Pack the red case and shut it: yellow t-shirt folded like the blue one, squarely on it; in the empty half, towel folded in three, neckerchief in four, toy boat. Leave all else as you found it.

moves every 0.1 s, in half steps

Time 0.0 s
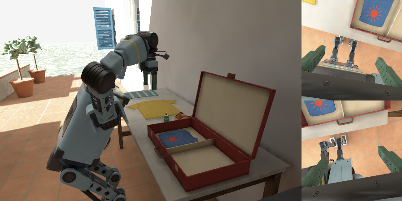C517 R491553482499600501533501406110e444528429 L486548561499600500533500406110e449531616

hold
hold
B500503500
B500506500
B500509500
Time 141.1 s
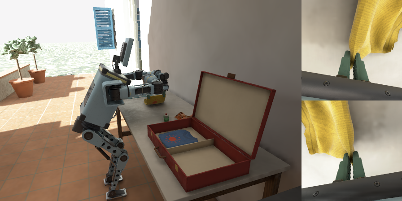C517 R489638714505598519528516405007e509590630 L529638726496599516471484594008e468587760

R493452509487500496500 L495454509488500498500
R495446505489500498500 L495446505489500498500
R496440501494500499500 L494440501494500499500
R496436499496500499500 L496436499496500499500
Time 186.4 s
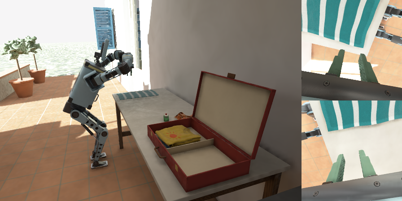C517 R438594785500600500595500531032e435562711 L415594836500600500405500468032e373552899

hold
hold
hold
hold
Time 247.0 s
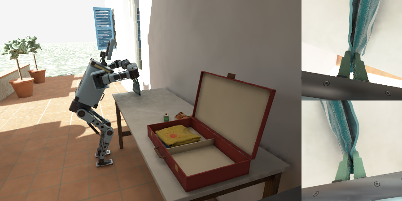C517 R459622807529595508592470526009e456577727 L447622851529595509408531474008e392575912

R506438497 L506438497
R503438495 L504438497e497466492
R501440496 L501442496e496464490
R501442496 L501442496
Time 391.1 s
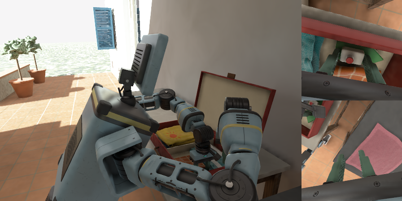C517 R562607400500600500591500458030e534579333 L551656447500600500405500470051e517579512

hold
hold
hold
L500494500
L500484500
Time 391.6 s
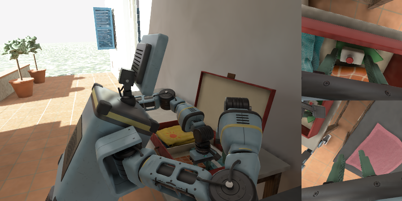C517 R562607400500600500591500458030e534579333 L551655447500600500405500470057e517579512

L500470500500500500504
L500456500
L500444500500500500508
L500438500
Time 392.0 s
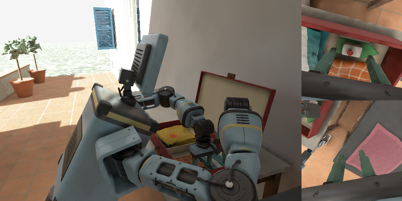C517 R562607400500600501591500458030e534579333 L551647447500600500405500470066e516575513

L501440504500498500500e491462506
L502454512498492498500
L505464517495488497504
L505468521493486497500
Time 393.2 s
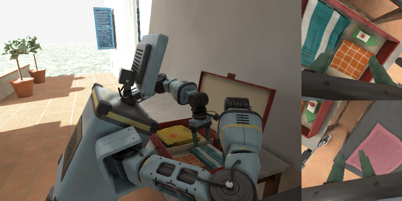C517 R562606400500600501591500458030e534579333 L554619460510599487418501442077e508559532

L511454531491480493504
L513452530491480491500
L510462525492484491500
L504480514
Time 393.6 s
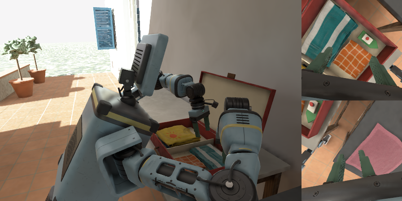C517 R562607400500600501591500458030e534579333 L556610466518597483427501431081e503555539

L501496504
hold
hold
hold
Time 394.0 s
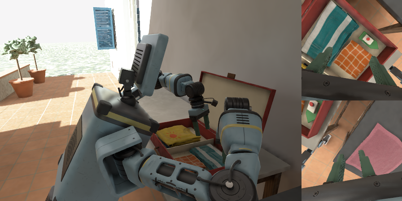C517 R562607400500600500591500458030e534579333 L556609467518597483428502431081e503555540

L508480513497492496503
L515460528494482491504e477476522
L516450536492478487500
L516450536492478487500
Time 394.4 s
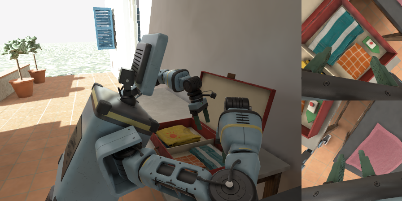C517 R562606400500600501591500458030e534579333 L559603471526595482435503424085e499552544

L518450536494478487500
L520448535494478487503
L518448536492478487500
L518446538492476485500
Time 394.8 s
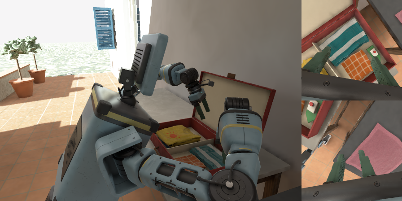C517 R562607400500600501591500458030e534579333 L563590480539590482451504413088e494548549

L516448536492478485500e479494522
L518448536492478487504e487506522
L518450538492478487500e489504518
L518448538492478487500e484494515
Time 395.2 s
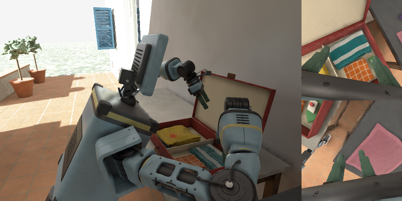C517 R562607400500600501591500458030e534579333 L567579488551585485467503406092e490548553

L518448536494478487500e490502514
L518448536494478487503e494502511
L520452535494478487500
L520448537496478486500e492494503
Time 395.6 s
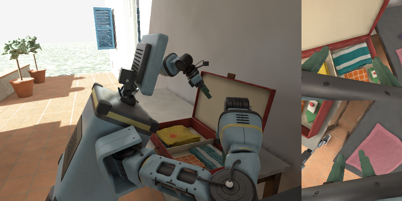C517 R562607400500600500591500458030e534579333 L571568496561579490483501401095e488547556

L520450535498478488500e500498498
L524452535500478488500e505504495
L523454533502480486500e505496491
L523456533502480488503
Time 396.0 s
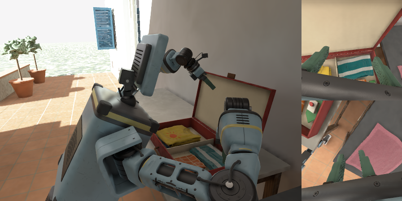C517 R562607400500600500591500458030e534579333 L575558503569572500498502400095e488547555

L521454531500480488500
L521456531500482488500
L521458529502482488500e504494489
L519460527502482489500e510502488
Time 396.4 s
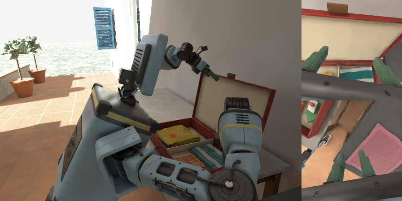C517 R562606400500600500591500458030e534579333 L580549510574566511512502401098e488544552

L519462527500484490500e506498489
L518464525500484490500
L516464524500486490500e506494487
L514466524500486490500e512504488
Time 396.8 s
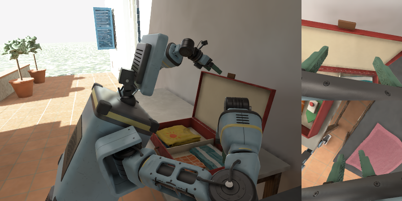C517 R562606400500600501591500458030e534579333 L583541515577561519524501403098e490543549

L514470524501486492500
L513474520501488494500
L508480511501492496500
L503494504
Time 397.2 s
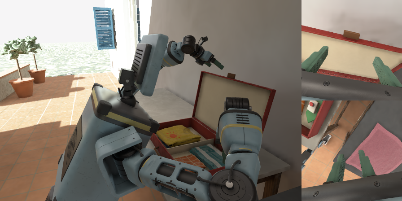C517 R562607400500600501591500458030e534579333 L585536519578558525531500405098e491543547

hold
hold
hold
L513506504
L528512510500500498496
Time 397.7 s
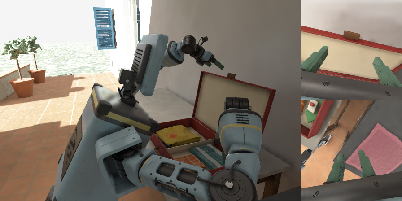C517 R562607400500600501591500458030e534579333 L586536519578558525531501405098e492543546

L543520513
L547520517500500500496
L547520517
L547518515500500500496
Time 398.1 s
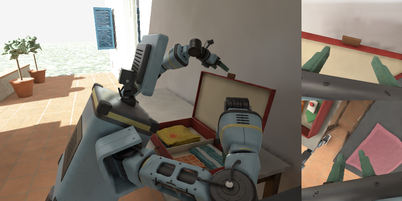C517 R562607400500600500591500458030e534579333 L596541522578558525531500405091e496547543

L543518513
L534516513502500500497
L519508507
hold
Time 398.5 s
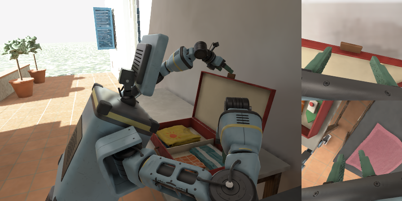C517 R562607400500600500591500458030e534579333 L603544525578558526531501405084e500549540

hold
hold
L507504503
L515510506500500500496
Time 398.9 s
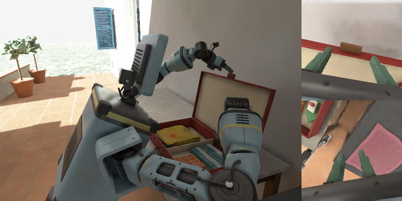C517 R562607400500600500591500458030e534579333 L604544525578557526531501405084e500549539

L519516507
L521516507500500500497
L523518506
L525518506
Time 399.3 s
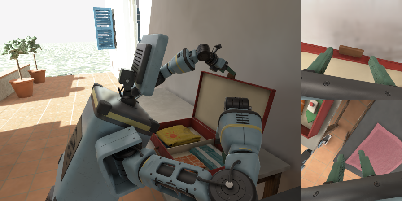C517 R562607400500600500591500458030e534579333 L608547526578557526531501405078e502551537

L524518508
L521516507500500498496
L519516507
L517512505500500500500
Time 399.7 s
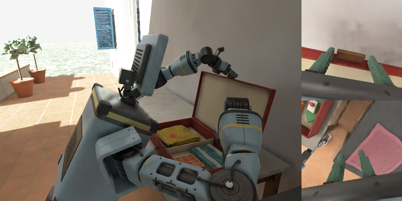C517 R562607400500600500591500458030e534579333 L613551528578557526531501405074e504554535

L511506502
L502502500
hold
hold
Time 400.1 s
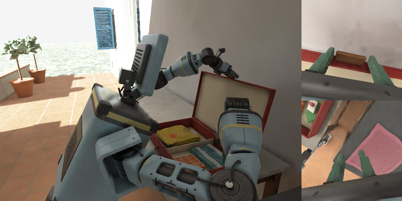C517 R562607400500600501591500458030e534579333 L614552528578557526531501405074e505554534

L501502504500500500494e496494503
L501502506
L499500504500500500493
hold
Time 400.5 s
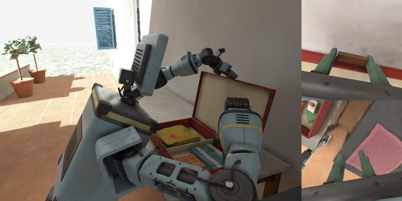C517 R562607400500600501591500458030e534579333 L614552529578557526531501405062e504554534

hold
L500500502500500500493
hold
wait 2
L498500502500500500493
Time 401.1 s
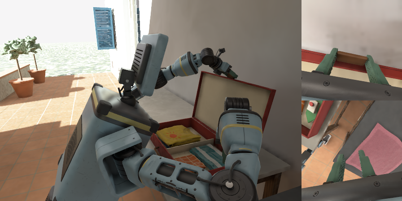C517 R562607400500600501591500458030e534579333 L614552529578557525530500405060e505554534

hold
hold
hold
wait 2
L492498501
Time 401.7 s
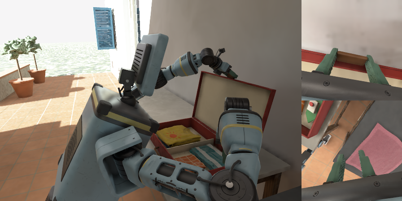C517 R562607400500600501591500458030e534579333 L614552529578557525530500405060e504554535

L484496499
L475494496
L471494495
L467494493
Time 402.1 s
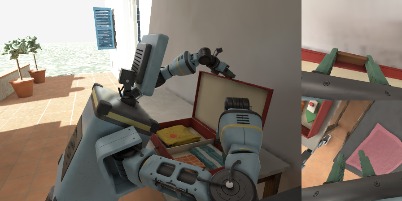C517 R562607400500600501591500458030e534579333 L609551527578557525531500405060e502553539

L464494492
L462494492
L462494490
L460494490
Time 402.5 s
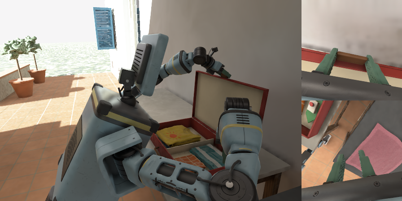C517 R562607400500600501591500458030e534579333 L602550525579557525530500405060e499552545

L458494489e479486522
L456494489
L456496489
L458496489
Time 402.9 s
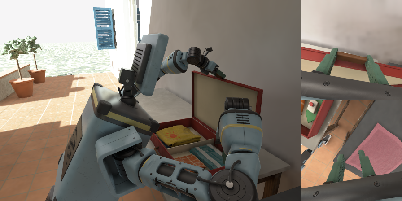C517 R562607400500600501591500458030e534579333 L593550522578557525531500405060e495551550

L460496488
L462498490
L464498490
L466496489
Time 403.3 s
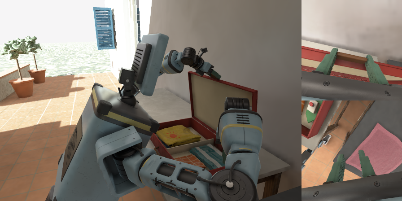C517 R562607400500600501591500458030e534579333 L586550520578557525531500405060e492550554

L468496491
L472496492e485490508
L477496494
L483494495
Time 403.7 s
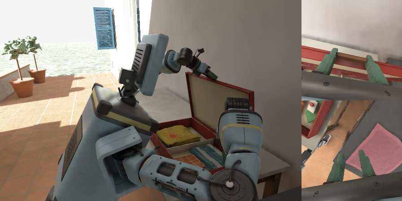C517 R562607400500600500591500458030e534579333 L581551519578557525531500405060e489549556

hold
hold
hold
L488496498
L479500495
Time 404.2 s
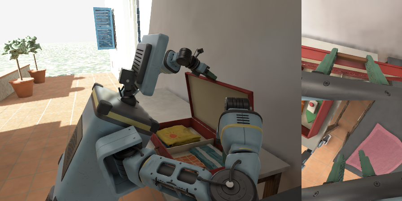C517 R562607400500600500591500458030e534579333 L581551519578557525531500405060e489549556

L470502493
L464504492
L460506490
L458508489
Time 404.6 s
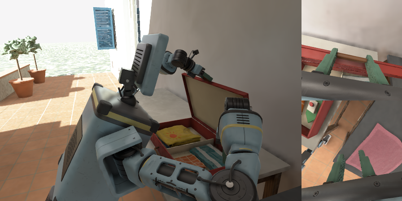C517 R562607400500600501591500458030e534579333 L573552516578557525531500405060e487549559

L456510489
L453510487e482494513
L453512487500500502500e482492511
L455514487
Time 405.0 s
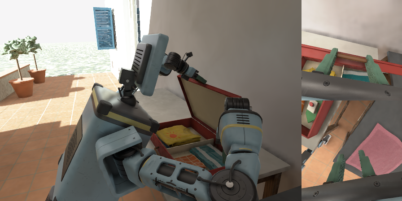C517 R562607400500600501591500458030e534579333 L564555514579557525530500405060e483549562

L458514489
L460514488
L462514490
L466514491
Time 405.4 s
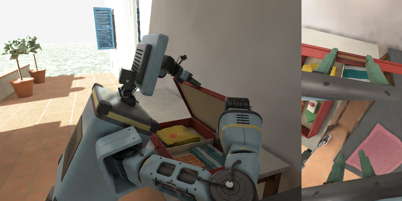C517 R562607400500600501591500458030e534579333 L556559511579557525530500405060e481549564

L470512493
L477510494
L485506496
hold
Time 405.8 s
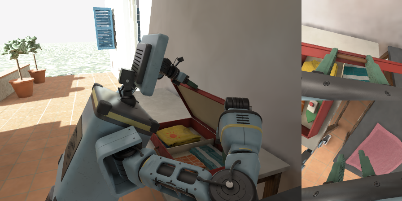C517 R562607400500600501591500458030e534579333 L552560510579557525530500405060e480549565

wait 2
L500498500
L502498502 B499500500
L504498501 B497500500
L507500503 B496500500
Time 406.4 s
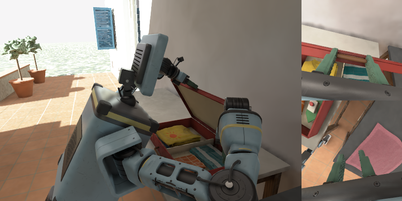C517 R561607400500600500591500458030e534579333 L553560510578557525530500405060e480549564

L509500503 B494500500
L513500504e500496498 B493500500
L515500506 B492500500
L517500505 B491500500
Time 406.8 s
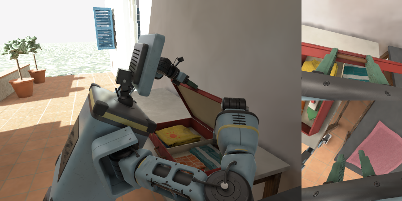C517 R558607399500600501591500458030e531579332 L553560510578557525530500405060e478549563

L519500507 B489500500
L522500509 B488500500
L524500508 B487500500
L526500508 B486500500
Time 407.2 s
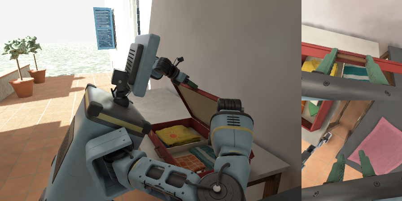C517 R554607397500600500591500458030e526579331 L553560510578557525530500405060e474551561

L528500510 B485500500
L528500510 B485500500
L528500510 B484500500
L530500511 B484500500
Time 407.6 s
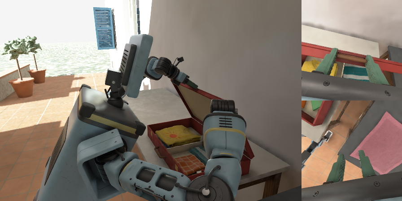C517 R548607395500600500591500458030e520579329 L553560510578557525530500405060e470552558

L530500511 B484500500
L532500511e509502492 B483500500
L532500511e509498491 B483500500
L532500511e509500491 B483500500
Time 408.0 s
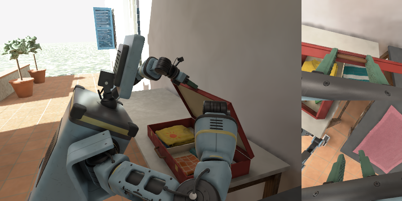C517 R541607393500600500591500458030e513579326 L553560510578557525530500405060e466553555

L532500511 B483500500
L530500511 B483500500
L530500511 B484500500
L528500510 B484500500
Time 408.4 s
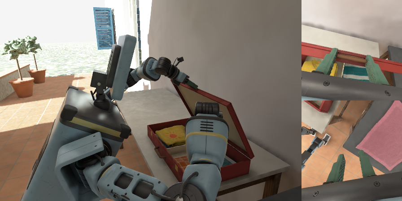C517 R534607391500600501591500458030e506579324 L552560510578557525530500405060e461554551

L528500510 B485500500
L526500510 B486500500
L524498508 B487500500
L524498508 B487500500
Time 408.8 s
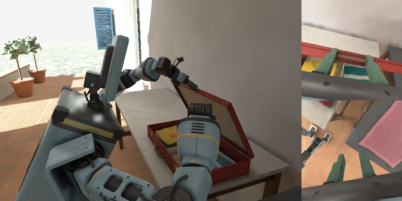C517 R528607389500600500591500458030e501579322 L552560510578557525530500405060e458555547

L521500507 B488500500
L517500507 B490500500
L515498506 B491500500
L513498506 B492500500
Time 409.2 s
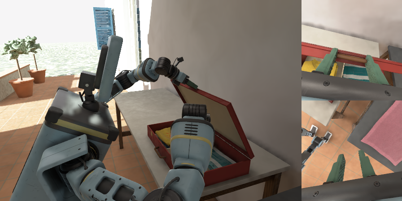C517 R524607388500600500591500458030e496579321 L552561510578557525530500405060e455556544

L511498504 B493500500
L509498503e501494494 B495500500
L505498503 B496500500
L502498502
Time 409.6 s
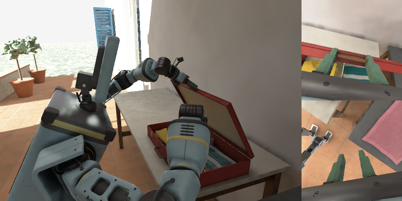C517 R521607387500600501591500458030e494579320 L552561510578557525530500405060e453555542

hold
hold
L489502498500500500500
L481508495
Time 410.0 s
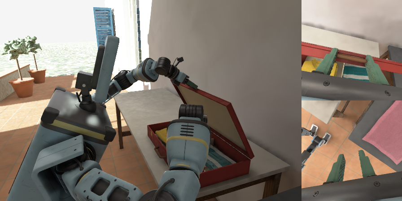C517 R521607387500600500591500458030e494579320 L552561510578557525530500405060e453555542

L472514492
L468518489
L466522489
L464524488
